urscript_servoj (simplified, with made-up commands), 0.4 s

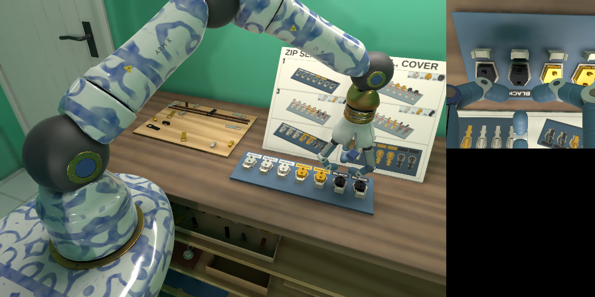R joints 19 54 -46 82 46 60 -137, 453 -395 52, 8 1 -100, 47 88 4, 29, tips 0 -23 132, 19 11 132, -19 11 132. Torso joints 516. Base. Camera -166 -344 496, 76 33 -57, 39 -92 -2
servoj([0.3368, 0.9441, -0.7951, 1.4296, 0.8105, 1.0544, -2.3915])
rq_move(203)
set_thumb([0.000, -0.023, 0.132])
set_index([0.019, 0.011, 0.132])
set_middle([-0.019, 0.011, 0.132])
set_torso([0.516])
set_base([0.000, 0.000, 0.0000])

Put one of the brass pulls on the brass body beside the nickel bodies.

servoj([0.0912, 0.8243, -0.8215, 1.6796, 0.7837, 0.9540, -2.3843])
rq_move(206)
set_thumb([0.000, -0.022, 0.133])
set_index([0.019, 0.011, 0.133])
set_middle([-0.019, 0.011, 0.133])
set_base([0.000, 0.000, -0.0002])
